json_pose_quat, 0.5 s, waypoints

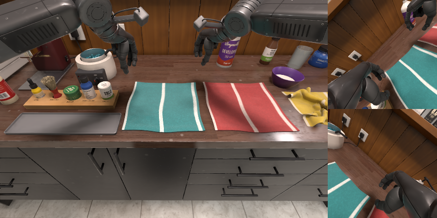R 675 -141 1063, 18 8 -98, 96 21 19, 36, tips 15 21 124, 24 72 126, 7 72 126, -10 40 66, -21 40 59. L 594 115 1074, 0 1 -100, -98 19 1, 36, tips 15 -21 124, 24 -72 125, 6 -73 125, -10 -40 66, -21 -39 60. Base. Head 0 39. Camera 123 -1 1332, 72 0 -70, 0 -100 0
{"right": {"position": [0.675, -0.141, 1.063], "rotation": [0.045, 0.624, 0.775, 0.089], "gripper": 0.036, "thumb": [0.015, 0.021, 0.124], "index": [0.024, 0.072, 0.126], "middle": [0.007, 0.072, 0.126], "ring": [-0.010, 0.040, 0.066], "little": [-0.021, 0.040, 0.059]}, "left": {"position": [0.594, 0.115, 1.074], "rotation": [0.000, 0.637, -0.771, -0.003], "gripper": 0.036, "thumb": [0.015, -0.021, 0.124], "index": [0.024, -0.072, 0.125], "middle": [0.006, -0.073, 0.125], "ring": [-0.010, -0.040, 0.066], "little": [-0.021, -0.039, 0.060]}, "base": [0.000, 0.000, 0.000], "head": [-0.002, 0.681]}

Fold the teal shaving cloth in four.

{"right": {"position": [0.700, -0.122, 0.975], "rotation": [0.002, 0.639, 0.770, 0.000], "thumb": [0.015, 0.022, 0.124], "little": [-0.022, 0.040, 0.058]}, "left": {"position": [0.696, 0.108, 0.983], "rotation": [-0.003, 0.638, -0.770, -0.001], "gripper": 0.037, "index": [0.024, -0.072, 0.126], "little": [-0.020, -0.039, 0.060]}}
